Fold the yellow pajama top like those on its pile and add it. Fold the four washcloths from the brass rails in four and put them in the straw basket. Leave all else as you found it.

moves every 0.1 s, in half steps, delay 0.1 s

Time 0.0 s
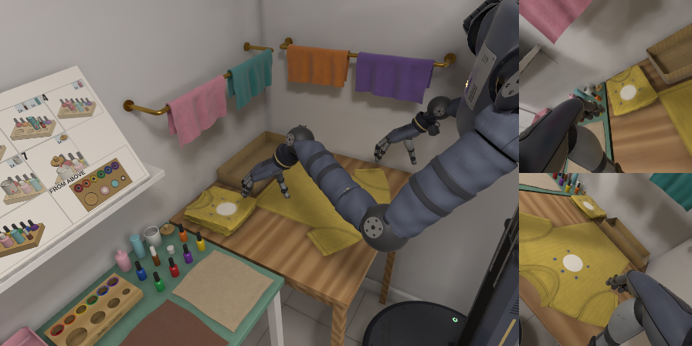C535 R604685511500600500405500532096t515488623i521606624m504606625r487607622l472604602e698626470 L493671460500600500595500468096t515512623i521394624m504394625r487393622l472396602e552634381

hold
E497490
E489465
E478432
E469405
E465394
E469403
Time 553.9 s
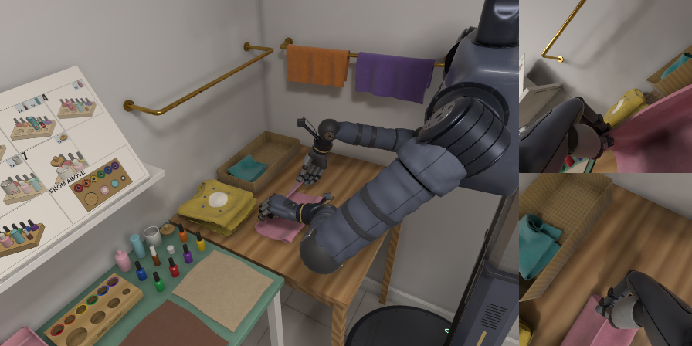C535 R522701515440571462528562573000t512547623i521545624m504554628r488547622l472549609e623663503 L490702472437573528563569464000t514460624i521450626m503452625r487453622l473451610e522647379

R526514481498502492500 L524510484
R526512481500502491500 L524510484497500499500
R526512481500500491500 L524512482497500499500e503502492
R524512482498500492500 L525512483498500496500
R525514483498500492500 L524512484
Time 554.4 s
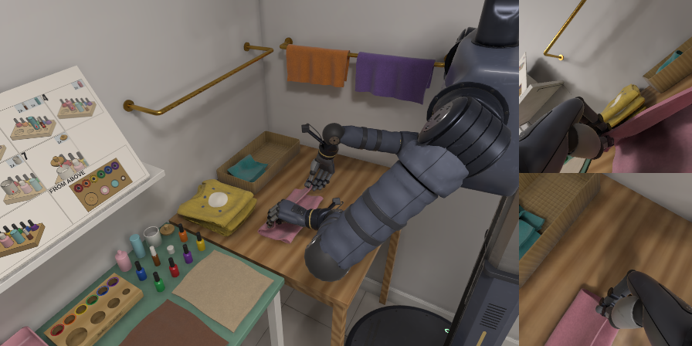C535 R530705510446576462534560572000t512547623i521545624m504554628r488547622l472549609e626664501 L497705467439574527565567463000t514460624i521450626m503452625r487453622l473451610e524648376

R524514484499502494500 L524514484499500498500
R525516483500502491500 L524514484499500498500
R523516483500500491500e510500497 L522514485
R518514487499500494500 L518514487499500498500
R515512490500500496500 L515512490
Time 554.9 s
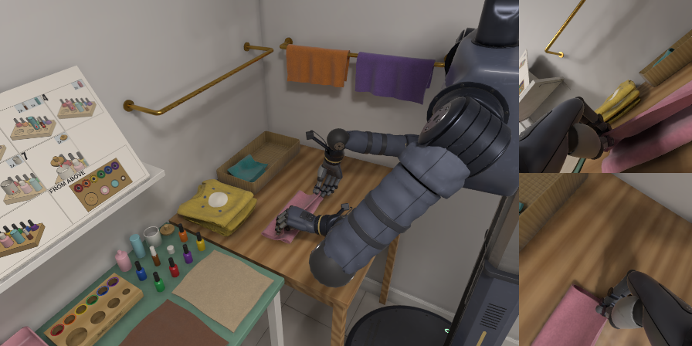C535 R536709506451579462539558571000t512547623i521545624m504554628r488547622l472549609e630665499 L503709463440576527566565462000t514460624i521450626m503452625r487453622l473451610e526650373

R510510493500500496500 L512510492
R505504496
hold
R500500500
hold
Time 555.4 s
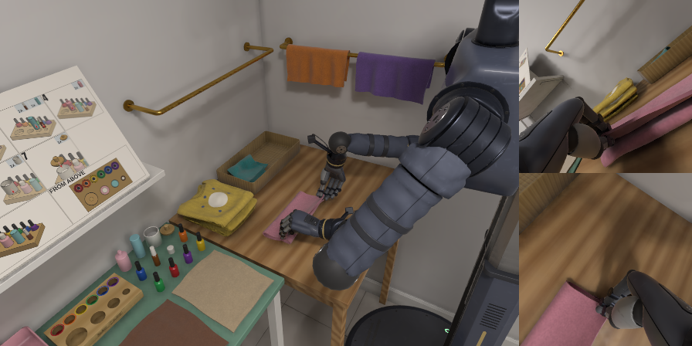C535 R539711504454580462541557571000t512547623i521545624m504554628r488547622l472549609e631665498 L506711461441576526566565462000t514460624i521450626m503451626r487453622l473451610e527651372

hold
R497492504502500504500 L497494504
R492484506501500506500 L492486506501500502500
R485474510503500510500 L486476509
R479468512504498513500 L483470510502500504500
R478462515505498515500 L481466511503500505500e484486503
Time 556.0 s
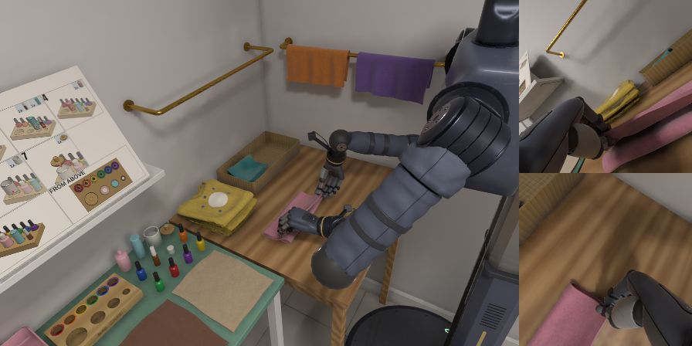C535 R537709505451579463539558571000t512547623i521545624m504554628r488547622l472549609e631665498 L505709462440576527566565462000t514460624i521450626m503451625r487453622l473451610e526650372

R478458515504498518500 L483462510503500505500e481486502
R481454511504498518500 L485458510503500505500e484486499
R486454509504498518500 L490458507503500505500e487490495
R492452506506498517500 L494456505503500507500e487488495
R496452502506498517500 L498456501505500506500
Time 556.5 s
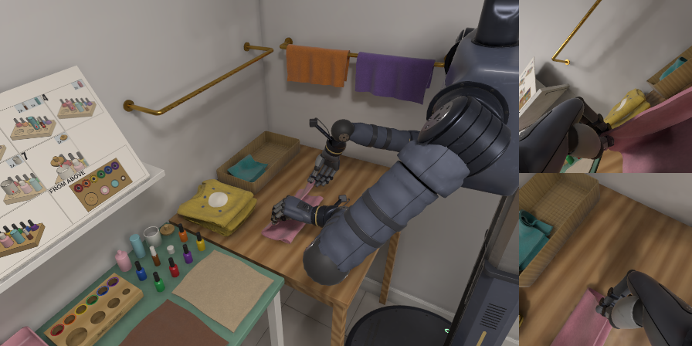C535 R531697509440572465528560575000t512547623i521545624m504554628r488547622l472549609e632664500 L500698465437572529562569464000t514460624i521450626m503452625r487453622l473451610e522647372

R500450500506500517500 L500454500505500506500
R504452498507500514500e517496507 L501452497503500505500
R504450498506500513500 L504450498503500505500
R502450499506498513500 L505450497503500507500
R504450498506498513500 L505452496503500507500
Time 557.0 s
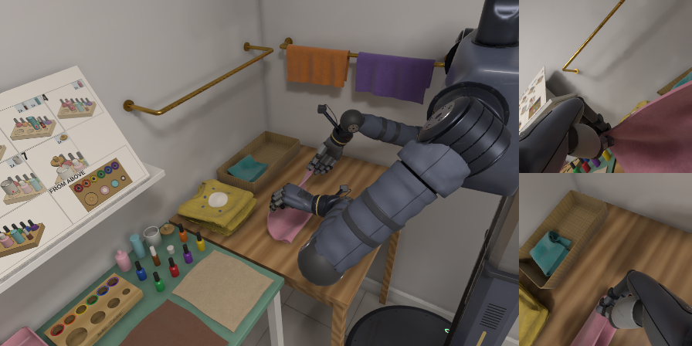C535 R531683509430565469519559579000t512547623i521544624m504554628r488547622l472549609e636663502 L500685465433568531559574466000t514460624i521450626m503452625r487453622l473451610e520644370

R504448498506498513500 L505450496503500507500e488488494
R505448497506500513500 L506450495505500506500e488486497
R504448498506500513500 L506450495505500506500e489488496
R505450496508500512500 L506450495503500505500e491490495
R505450496508500512500 L507450497503500505500e491490495
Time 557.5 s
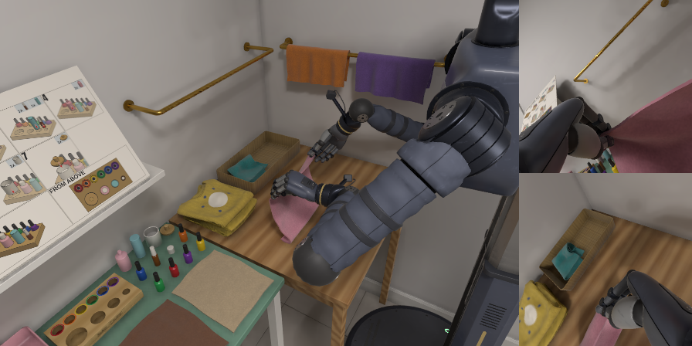C535 R532669508424558471512556582000t512547623i521544624m504554628r488547622l472549609e638663502 L501672464429562534554578469000t514460624i521450626m503451625r487453622l473451610e517641368

R506450495508500512500 L509450496503500505500e492490497
R508450494507500510500 L508450494e492490497
R510450493507500510500 L510450493502500504500e491490495
R512450492505498511500 L509452491503500505500e492490497
R512454492504498509500 L510454493503500505500
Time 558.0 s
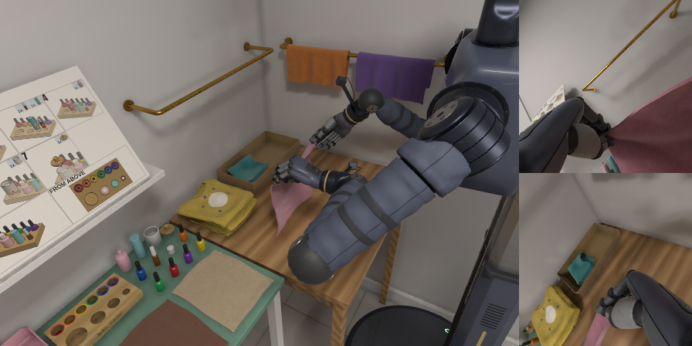C535 R533657507419553475507552585000t512547623i521544624m504554628r488547622l472549609e638663503 L503660463427559534552580470000t514460624i521450626m503451626r487453622l473451610e515638367

R510460493506500508500 L508460494
R508468494505500506500 L506468495502500504500
R506478495503500505500 L505478497
R503488496 L504488498
hold
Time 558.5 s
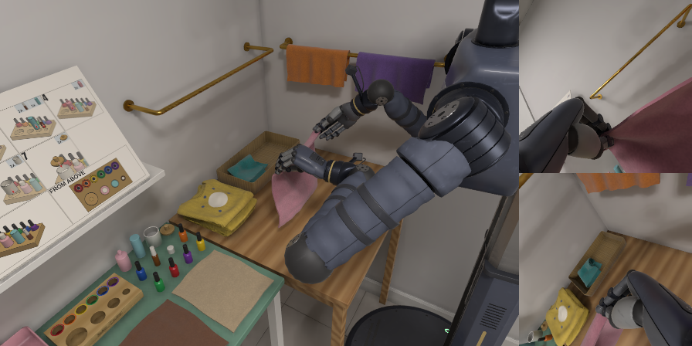C535 R536646506415548477503548588000t512548623i521544624m504554628r488547622l472549609e637663503 L506648461425556536548583472000t514460624i521450626m503451626r487453622l473451610e513637366

hold
hold
hold
hold
hold
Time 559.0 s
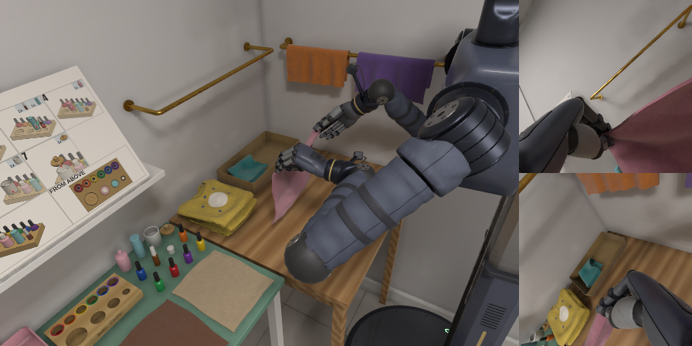C535 R536645505415547477503548588000t512548623i521544624m504554628r488547622l472549609e637663503 L506648461425556536548583472000t514460624i521450626m503451626r487453622l473451610e513637366

hold
hold
hold
hold
hold
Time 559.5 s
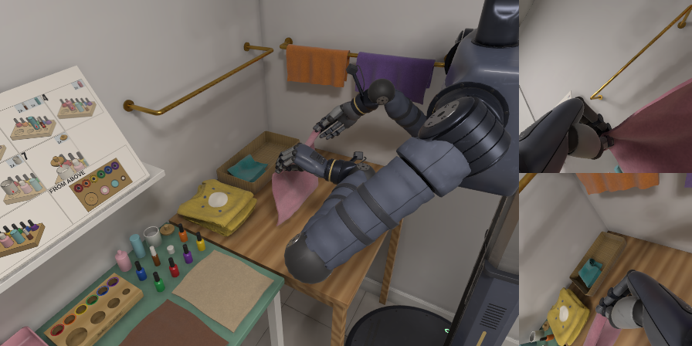C535 R536645505415547477503548588000t512548623i521544624m504554628r488547622l472549609e637663503 L506648461425556536548583472000t514460624i521450626m503451626r487453622l473451610e513637366

hold
hold
hold
hold
hold
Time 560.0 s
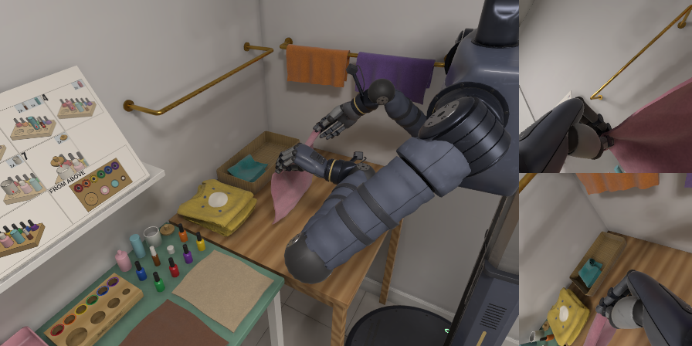C535 R536645505415547477503548588000t512548623i521545624m504554628r488547622l472549609e637663503 L506648461425556536548583472000t514460624i521450626m503451626r487453622l473451610e513637366

hold
hold
hold
hold
hold
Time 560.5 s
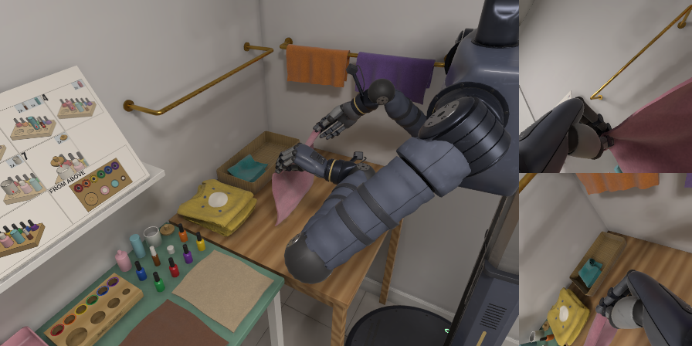C535 R536645505415547477503548588000t512548623i521545624m504554628r488547622l472549609e637663503 L506648461425556536548583472000t514460624i521450626m503451626r487453622l473451610e513637366

hold
hold
hold
hold
hold
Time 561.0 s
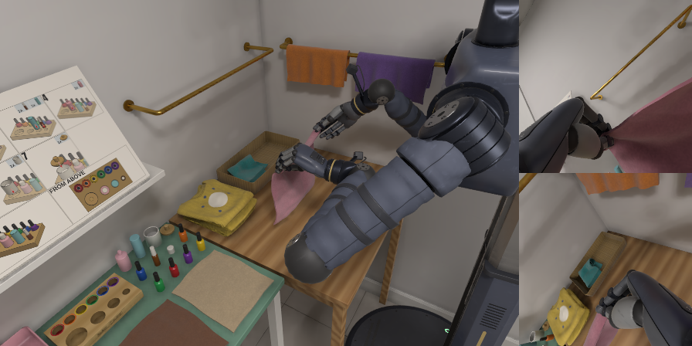C535 R536645505415547477503548588000t512548623i521544624m504554628r488547622l472549609e637663503 L506648461425556536548583472000t514460624i521450626m503451626r487453622l473451610e513637366

hold
hold
hold
hold
hold
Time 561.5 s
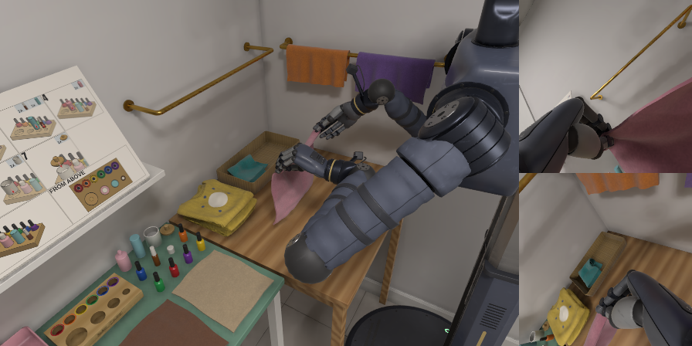C535 R536645505415547477503548588000t512548623i521544624m504554628r488547622l472549609e637663503 L506648461425556536548583472000t514460624i521450626m503451626r487453622l473451610e513637366

hold
hold
hold
hold
R502502499e501498506 L504502498
